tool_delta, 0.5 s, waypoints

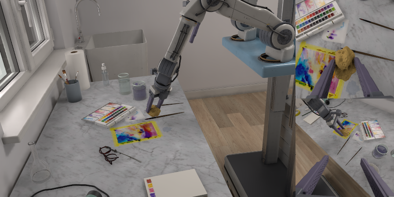R 146 353 1428, -41 75 -53, -68 14 72, 80. L -29 588 1189, -30 89 34, 83 7 55, 46. Camera 1415, -4 41 91, 100 9 0

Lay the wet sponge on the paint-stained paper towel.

R500500500 L508497503499501501499
